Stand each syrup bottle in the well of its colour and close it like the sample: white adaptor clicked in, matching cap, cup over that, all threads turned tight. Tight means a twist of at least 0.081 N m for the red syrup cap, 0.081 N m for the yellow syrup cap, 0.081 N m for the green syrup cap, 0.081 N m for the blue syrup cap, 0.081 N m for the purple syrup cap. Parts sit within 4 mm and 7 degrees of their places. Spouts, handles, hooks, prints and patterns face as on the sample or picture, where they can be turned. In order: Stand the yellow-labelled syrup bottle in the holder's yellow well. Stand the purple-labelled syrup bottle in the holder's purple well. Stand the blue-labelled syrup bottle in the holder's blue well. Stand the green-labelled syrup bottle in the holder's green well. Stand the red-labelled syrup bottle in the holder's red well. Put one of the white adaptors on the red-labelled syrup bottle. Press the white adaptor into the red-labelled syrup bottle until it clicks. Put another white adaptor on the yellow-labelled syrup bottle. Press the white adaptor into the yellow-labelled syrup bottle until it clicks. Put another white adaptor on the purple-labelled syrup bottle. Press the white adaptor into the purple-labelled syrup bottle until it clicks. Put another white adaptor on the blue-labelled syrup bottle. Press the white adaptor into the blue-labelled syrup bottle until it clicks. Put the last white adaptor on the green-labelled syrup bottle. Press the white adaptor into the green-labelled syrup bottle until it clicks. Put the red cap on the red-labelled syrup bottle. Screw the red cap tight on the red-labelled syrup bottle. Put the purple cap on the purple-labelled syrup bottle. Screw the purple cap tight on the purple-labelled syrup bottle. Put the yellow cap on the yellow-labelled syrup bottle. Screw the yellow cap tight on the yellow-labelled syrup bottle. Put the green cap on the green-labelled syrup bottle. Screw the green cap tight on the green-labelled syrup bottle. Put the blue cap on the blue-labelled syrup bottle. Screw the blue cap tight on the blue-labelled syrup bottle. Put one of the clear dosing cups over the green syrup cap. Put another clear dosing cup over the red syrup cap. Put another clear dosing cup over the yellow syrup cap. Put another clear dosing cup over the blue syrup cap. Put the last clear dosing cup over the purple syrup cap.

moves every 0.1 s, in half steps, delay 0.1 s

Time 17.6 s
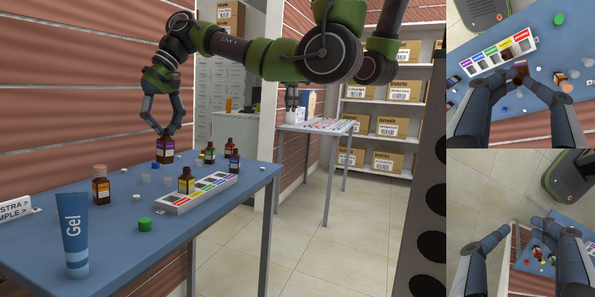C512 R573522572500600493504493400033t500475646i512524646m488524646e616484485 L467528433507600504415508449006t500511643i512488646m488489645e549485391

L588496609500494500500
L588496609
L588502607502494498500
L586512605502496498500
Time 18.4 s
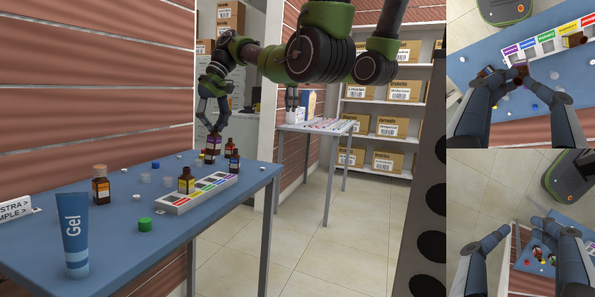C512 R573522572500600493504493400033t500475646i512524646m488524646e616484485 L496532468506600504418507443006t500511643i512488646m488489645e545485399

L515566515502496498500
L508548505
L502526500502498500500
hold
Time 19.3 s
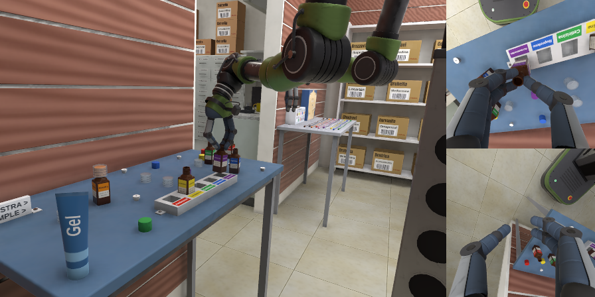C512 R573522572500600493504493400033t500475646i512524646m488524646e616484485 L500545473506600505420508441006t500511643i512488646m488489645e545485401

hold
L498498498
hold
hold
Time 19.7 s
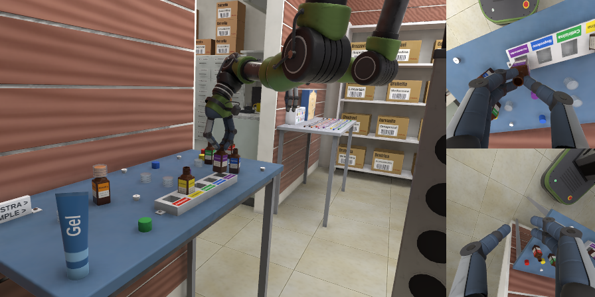C512 R573522572500600493504493400033t500475646i512524646m488524646e616484485 L500545473506600505420508441006t500511643i512488646m488489645e545485401

hold
L500506496502494496500
L500516494504488494500
L500522494504490494500
L502524496504494496500t500478489
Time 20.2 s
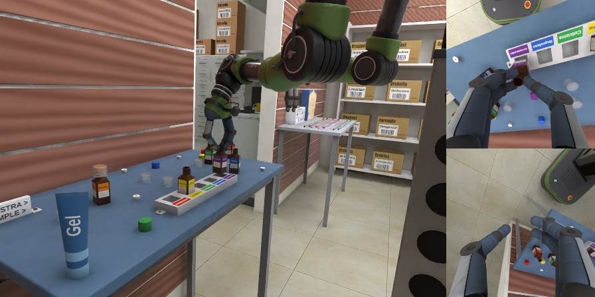C512 R573522572500600493504493400033t500475646i512524646m488524646e616484485 L499547473508600506421510439006t500511643i512488646m488489645e544485401

L502526498
L502526498
L500522498
L500514498
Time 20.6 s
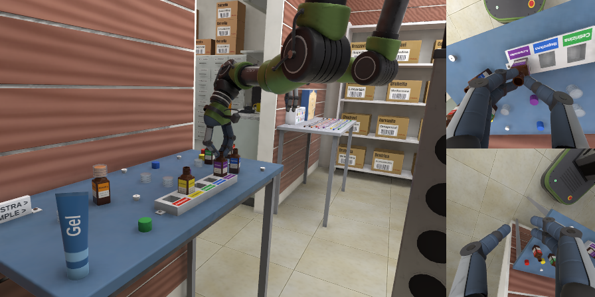C512 R573522572500600493504493400033t500475646i512524646m488524646e616484485 L500551472509599508423512437006t500512644i512488645m488489645e544485401

Lt500478489i500521489m500519490
hold
hold
Lt500489495i500511495m500510496
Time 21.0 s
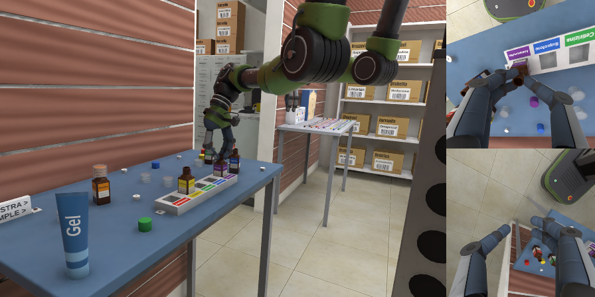C512 R573522572500600493504493400033t500475646i512524646m488524646e616484485 L500553472509599508423512437006t500512644i512488645m488489645e544485401

L500498498t500499500i500501500m500500501
Lt500501500i500499500m500499500
L500494498t500503500i500498500m500498500
L500484498t500503500i500497500m500497499
L502470502498500502500
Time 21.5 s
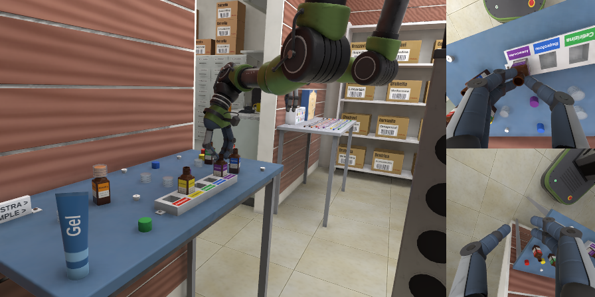C512 R573522572500600493504493400033t500475646i512524646m488524646e616484485 L499553472509599508423512437011t500514644i512486646m488487646e544485401

L509460517t500502500
L519458536498502502500t500500499
L529466560t500502500i500498500m500498500
L538474579498502502500t500503501m500497501
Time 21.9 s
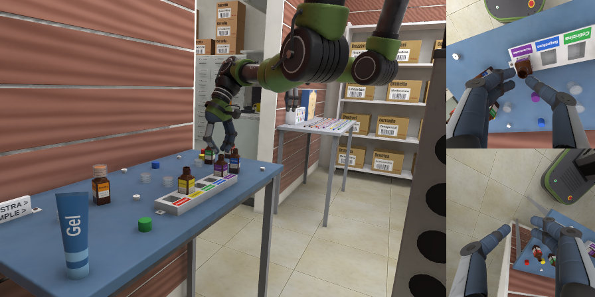C512 R573522572500600493504493400033t500475646i512524646m488524646e616484485 L500548474509599507423511437016t500517644i512484646m488484645e544484403

L543486590i500498500m500497501
L545494590498502502500t500503501i500498500
L540502579t500502501
L531508565500502502500
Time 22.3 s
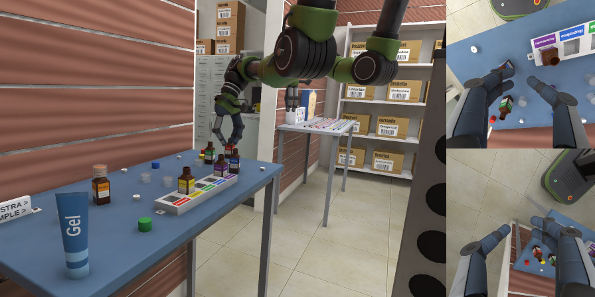C512 R573522572500600493504493400033t500475646i512524646m488524646e616484485 L506544488507600506422509438020t500519645i512482646m488482646e542482415

L521514540m500499500
L512516521
L506512506
hold
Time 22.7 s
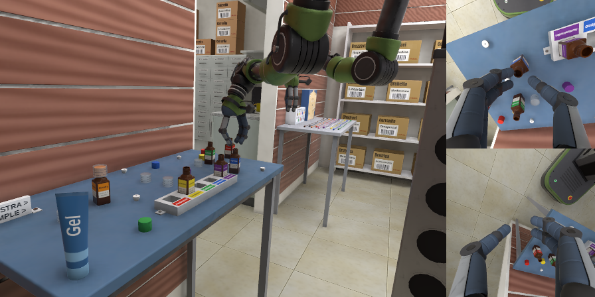C512 R573522572500600493504493400033t500475646i512524646m488524646e616484485 L512546499506600505422508438023t500521646i512481646m488481646e542479423

L500502498
hold
hold
L500510498
L500524496
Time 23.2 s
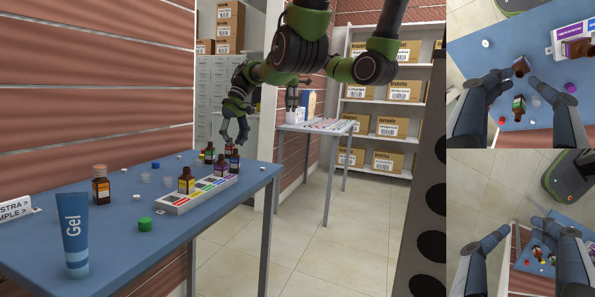C512 R573522572500600493504493400033t500475646i512524646m488524646e616484485 L512547499506600505422508438023t500521646i512481646m488481646e541479423

L500532496
L500530496t500496500i500503500m500504500
L500520498t500495500i500504500
L500512498t500495500m500504500
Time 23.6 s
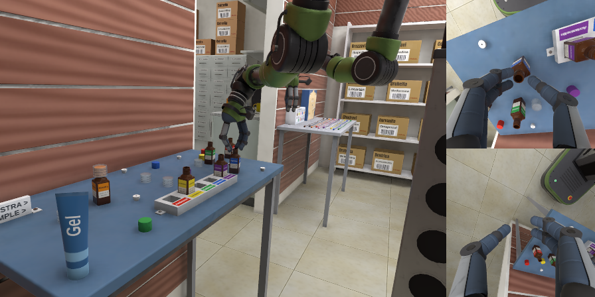C512 R573522572500600493504493400033t500475646i512524646m488524646e616484485 L512552499507600505422508438022t500520646i512481646m488481646e541479424

Lt500495500i500504500m500504500
L502502498t500496500i500504500m500504500
Li500504500m500504500
Lt500494498i500503499m500504499
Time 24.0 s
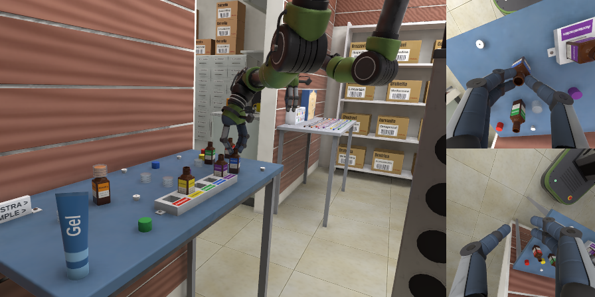C512 R573522572500600493504493400033t500475646i512524646m488524646e616484485 L512554499506600505422508438012t500514646i512485646m488485646e541479424

Lt500483491i500511495m500511495
L500496498t500477487i500516492m500516492
L500480498500502500500t500481490i500515494m500514494
L498458496t500480490i500518493m500516493
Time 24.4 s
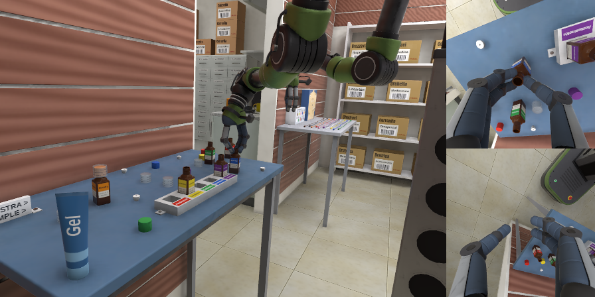C512 R573522572500600493504493400033t500475646i512524646m488524646e616484485 L512554499507600505422508438007t500511644i512486646m488488646e541479424

L495430488500506500500t500478488i500521490m500519491
L488408475500510500500t500477488i500522490
L478396452500512500500
L467396431500512500500t500478488
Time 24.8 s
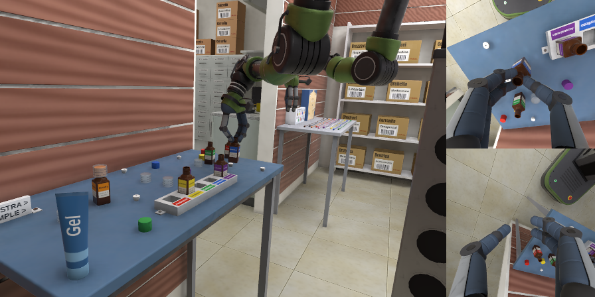C512 R573522572500600493504493400033t500475646i512524646m488524646e616484485 L511542497507600505419508442006t500510643i512486646m488488646e542480421

L457410408500512500500i500521490
L450426396500514500500
L446444390498514500500
L446460392498514502500
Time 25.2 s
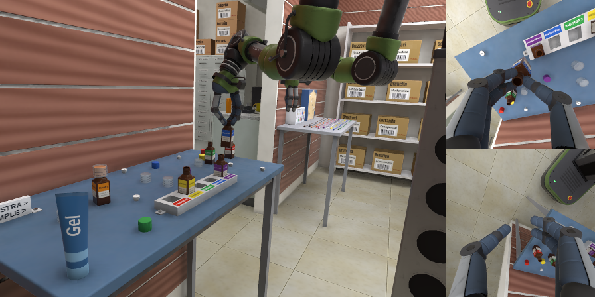C512 R573522572500600493504493400033t500475646i512524646m488524646e616484485 L503526482507600505415509448006t500510643i512486646m488488646e543483410

L451486402498512502500
L458516415500512502500t500479489
L469552433500512500500
L476580448500512500500
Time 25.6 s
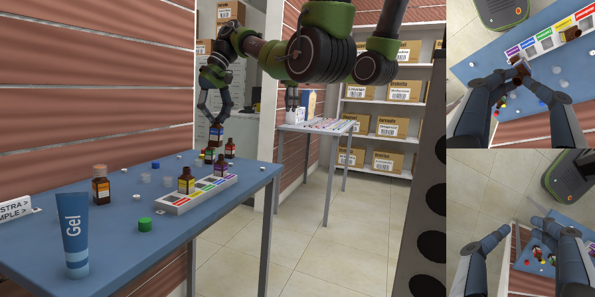C512 R573522572500600493504493400033t500475646i512524646m488524646e616484485 L495525466507600504411508455006t500510643i512486646m488488646e546485398

L484592467500514500500
L492588479500512502500
L497568490500510502500
L500548496
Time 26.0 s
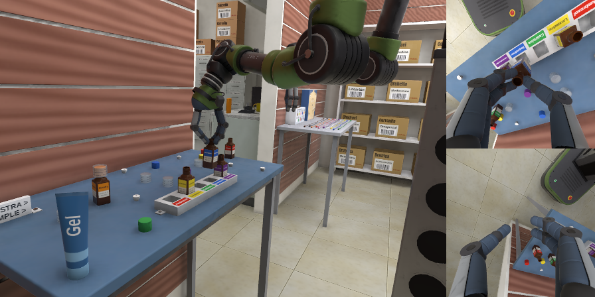C512 R573522572500600493504493400033t500475646i512524646m488524646e616484485 L492540460508600503408508462006t500510644i512486646m488488646e549485392

L502526498
hold
hold
hold
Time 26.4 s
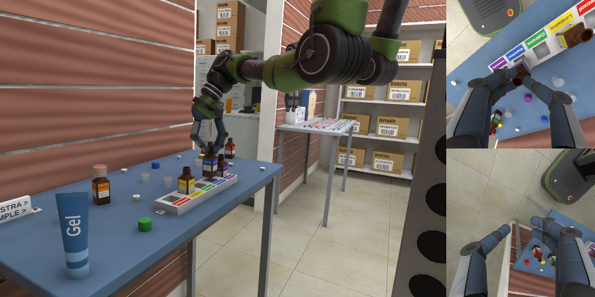C512 R573522572500600493504493400033t500475646i512524646m488524646e616484485 L492545460507600503407508463006t500510644i512486646m488488646e549485391

L500500498502502498500
L500502498502504496500
L500506498502506494500
L500508498502506494500t500480490
L500516498
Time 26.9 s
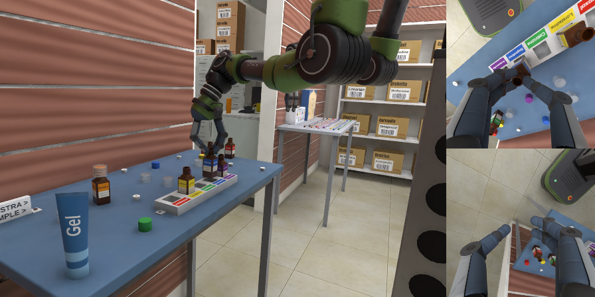C512 R573522572500600493504493400033t500475646i512524646m488524646e616484485 L492546460509600503407510465006t500510644i512486646m488488646e549485391

L500524498
L502530498
L500530500
L500522500
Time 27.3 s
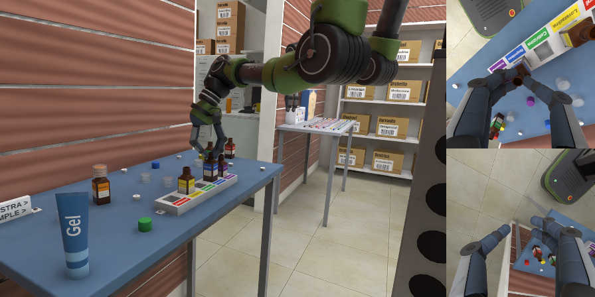C512 R573522572500600493504493400033t500475646i512524646m488524646e616484485 L492550460511599504406512467006t500511644i512487646m488488645e549485391

L500514500
hold
hold
hold
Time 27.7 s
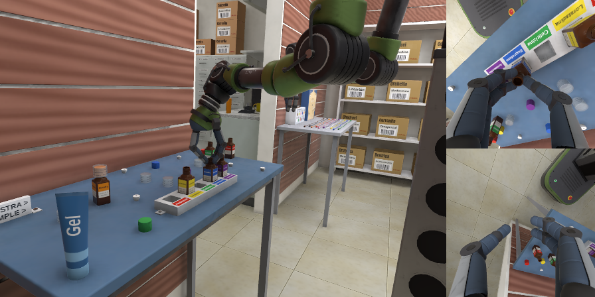C512 R573522572500600493504493400033t500475646i512524646m488524646e616484485 L492553460511599504406512467006t500511644i512487646m488488645e549485391

Lt500485493i500516493m500513494
L500498498t500495498i500506498m500505498
L500496498t500501500i500499500m500499500
L500494498t500502500i500498500m500498500
L500482500500506500500t500502500i500497500m500497500
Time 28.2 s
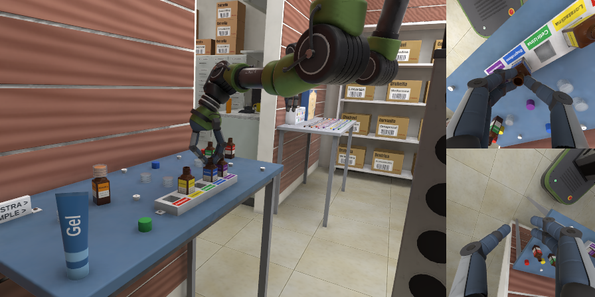C512 R573522572500600493504493400033t500475646i512524646m488524646e616484485 L492553460511599504406512467009t500512644i512486646m488487646e549485391

L502468506500510502500t500503500i500496500m500496500
L500460524500516502500
L500462548500520502500
L498468578500524500500t500503500m500498500
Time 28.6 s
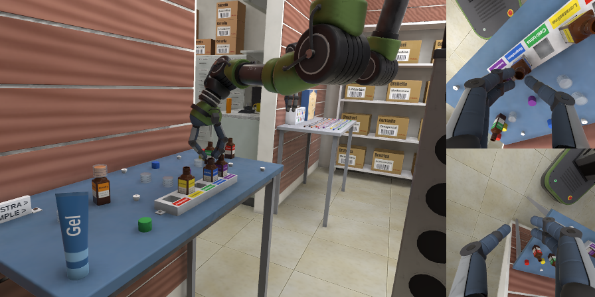C512 R573522572500600493504493400033t500475646i512524646m488524646e616484485 L492549461510599503405511471016t500516644i512482646m488483646e549485391

L496478600500524500500t500504500m500498500
L495484616500524502500t500504501
L495490622500524502500m500498501
L497494624500524502500
